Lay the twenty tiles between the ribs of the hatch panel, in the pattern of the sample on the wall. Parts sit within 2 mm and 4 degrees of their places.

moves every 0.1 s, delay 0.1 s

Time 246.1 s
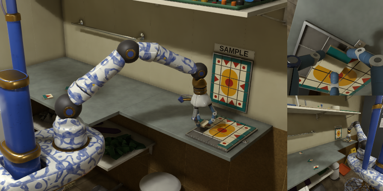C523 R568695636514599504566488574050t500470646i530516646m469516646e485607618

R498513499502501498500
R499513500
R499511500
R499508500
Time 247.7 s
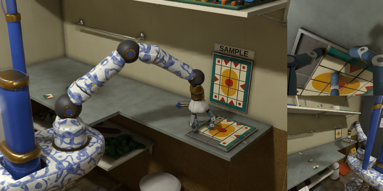C523 R567701636515599506566485573064t500462647i535520647m464521647e485607618

Rt500496500m501500500
hold
Rt500497500
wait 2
R500497500t500497501i502501500m499501500
R499492501t500497501
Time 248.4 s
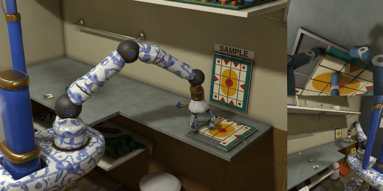C523 R567701636515599506566485573065t500459646i535520647m464520647e484607618

R496487506t500499500
R492485513t500501500
R485486523500501501500
R478488533500502501500t500501500
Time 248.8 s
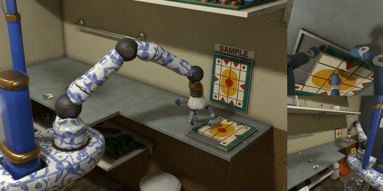C523 R564696640515599506566485573068t500457647i536521646m464521647e481604620

R469492543500502501500
R462496549500502502500
R457499551500503502500
R456500550499503502500
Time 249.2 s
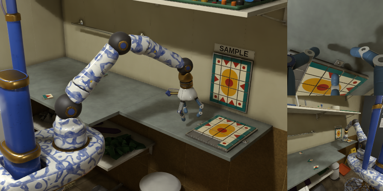C523 R551694658514599506569486571068t500458647i536521646m464521647e472599628

R454499549500503501500
R453500548500502502500
R451500545500502502500
R450500544500502502500
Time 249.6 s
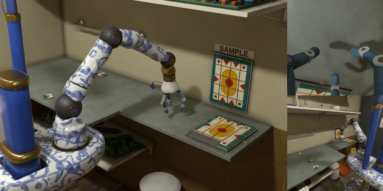C523 R531694678512599505572488568068t500458647i536521646m464521647e462596636

R448499542500503502500
R446500541500503502500
R445500539500503502500
R444499537
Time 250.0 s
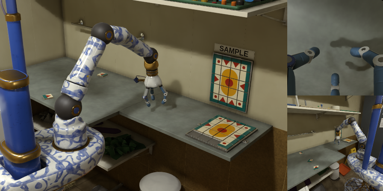C523 R509694695510599504575490565068t500458647i536521646m464521647e452594642

R444499535500502501500
R443500533500503502500
R441500531500503502500
R440500530500503502500
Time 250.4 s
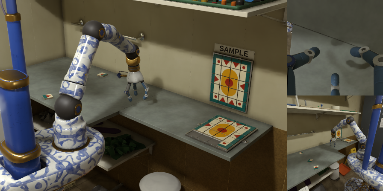C523 R486694710508600503578491562068t500458647i536521646m464521647e443593646

R439500528
R439500526500502502500
R438500524500503502500
R437500522500503502500
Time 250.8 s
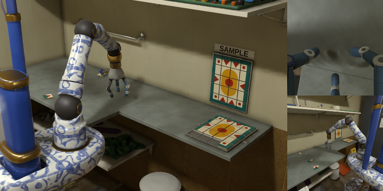C523 R460694721506600503580493559068t500458647i536521646m464521647e433595651

R436500519500503501500
R436499517500503501500
R435500515500502502500
R435500514500502502500
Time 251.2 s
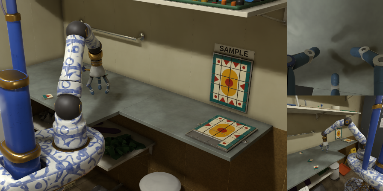C523 R433694729505600502583495556068t500458647i536521646m464521647e423597655

R434500512500503502500
R433500509500503501500
R433500506500502501500
R434500505500502502500
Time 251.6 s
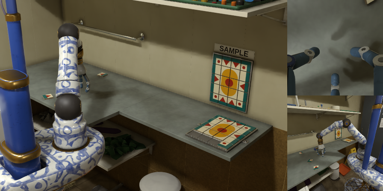C523 R405694733503600501585497553068t500458647i536521646m464521647e412601659

R434501502500503502500
R435502500500503502500
R443503498
R455504498500502501500
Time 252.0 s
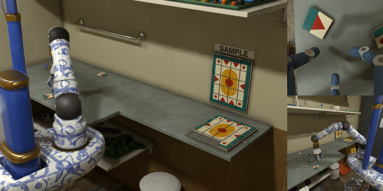C523 R378694734501600500587499549068t500458647i536521646m464521647e401606661

R469503498
R480502498
R491501499500500501500
hold
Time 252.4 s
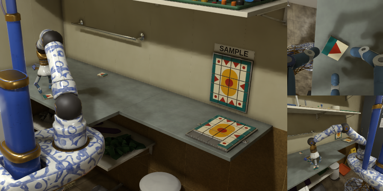C523 R366696733501600500588499548068t500458647i536521646m464521647e396609662

hold
hold
R499508501500501501500
R498516503500502501500
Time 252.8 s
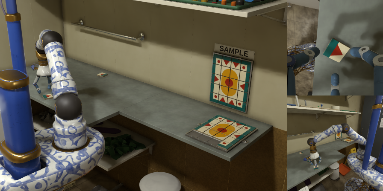C523 R366696733500600500588500548068t500458647i536521646m464521647e396609662

R498519503
R499517501
R500513500
R500509500501500501500
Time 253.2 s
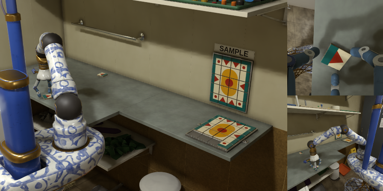C523 R365703734500600500589501546068t500458647i536521646m464521647e395613665

hold
R501502499
hold
Rt500506500i495498500m504497500
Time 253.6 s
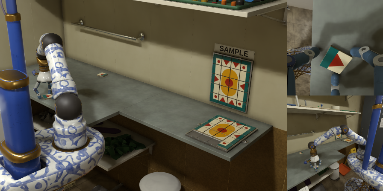C523 R365704734499600501589501546068t500458647i537520646m464521646e396612664

Rt500511500i490495500m509494500
Rt500512500i489495500m510494500
Rt500513500i490494500m510494500
Rt500501500i498499500m501500500
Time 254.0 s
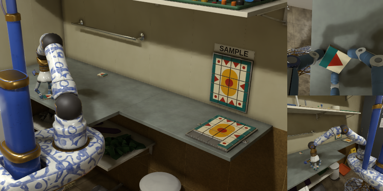C523 R365704734499600501589501546053t500469647i531518647m468518647e396612664

Rt500503498i494497498m506497498
Rt500505497i489494496m511494496
hold
hold
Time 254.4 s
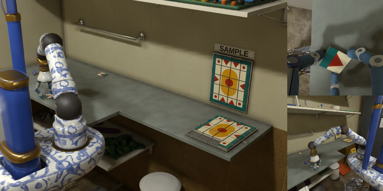C523 R365704734499600501589501546051t500469646i530517646m469518646e396612664

Ri490495497m510496498
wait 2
R499496499
R500490499
R507483499
R517479498500499500500
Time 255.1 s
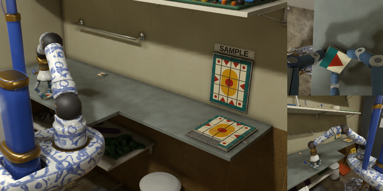C523 R366701734499600501589501546051t500469646i530517646m469518646e397610663

R529479496499499499500
R540482494499499499500
R553489492499498499500
R563494489499497499500
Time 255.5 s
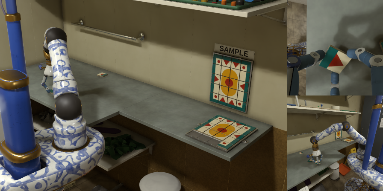C523 R382694731500600500588500548051t500469646i530517646m469518646e405603659

R568498486499497499500i489497497
R567499484499497498500
R567499483499497498500
R566499482499498498500
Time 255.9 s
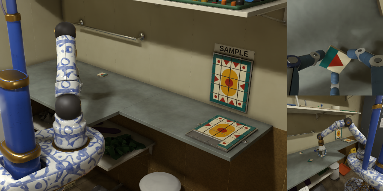C523 R410694725502600500585499552051t500469646i530517646m468518646e417595653

R566499480498498499500
R565499478498497499500
R565500477499497498500i490496497m511496497
R564500475499498498500
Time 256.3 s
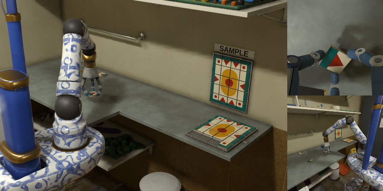C523 R437694717503600499583498555051t500470646i530518646m468518646e427591648

R562499474499498498500
R563499472499497499500
R562499471499497499500
R562500470499497498500
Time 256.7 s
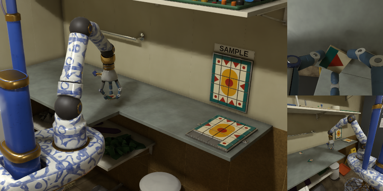C523 R464694705505600498581497559051t500469646i530517646m469518646e435589642

R560500469499498498500
R560500467498498498500
R559499465499497499500
R558499464499497499500
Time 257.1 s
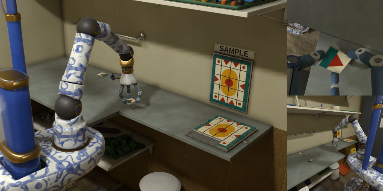C523 R489694692507600497579497562051t500469646i530517646m469518646e444589638

R558500463499497498500m512497497
R557500462499497498500
R556500461499498498500e520505494
R555499458499498498500e521506494
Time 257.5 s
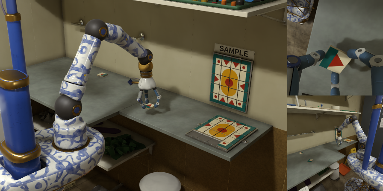C523 R513694676508600496576496565051t500470646i530517646m469518646e453591635

R554500458499497498500
R553500457499497498500
R552500455499498499500
R550500454499498499500
